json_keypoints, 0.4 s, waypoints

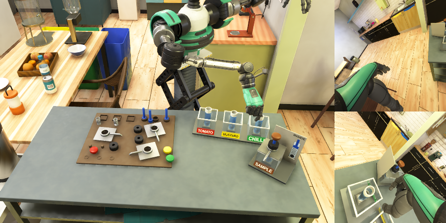R 590 -156 155, -1 -1 -100, 94 -34 0, 26, tips 15 18 124, 15 75 125, 7 45 67, -10 40 59, -22 40 54. L 381 400 464, 0 0 -100, -100 0 0, 96, tips 15 12 123, 21 -106 124, 4 -106 125, -13 -107 122, -28 -104 102. Base. Camera 1083 -1080 985, -59 49 -64, 65 76 -1
{"right": {"points": [591.2, -154.4, 274.5, 568.6, -147.9, 154.6, 612.2, -163.9, 154.5], "thumb": [15.2, 18.4, 124.2], "index": [15.4, 74.9, 125.2], "middle": [6.7, 44.8, 66.8], "ring": [-9.9, 40.3, 59.4], "little": [-22.1, 39.9, 54.3]}, "left": {"points": [381.2, 400.6, 584.0, 323.0, 400.3, 464.1, 439.0, 400.3, 463.9], "thumb": [15.1, 12.0, 123.1], "index": [21.1, -105.7, 124.2], "middle": [4.0, -106.2, 125.3], "ring": [-12.5, -106.9, 121.6], "little": [-28.1, -104.4, 102.2]}, "base": [0.0, 0.0, 0.000]}

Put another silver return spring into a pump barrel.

{"right": {"points": [530.0, -301.3, 259.1, 504.1, -301.7, 139.5, 552.7, -302.6, 138.8], "thumb": [15.2, 16.0, 124.2], "index": [15.4, 76.6, 125.1], "middle": [5.7, 43.7, 73.9], "ring": [-9.9, 40.0, 65.6], "little": [-21.3, 38.7, 59.6]}, "left": {"points": [381.0, 399.6, 584.3, 322.8, 399.5, 464.4, 438.8, 399.6, 464.2]}}
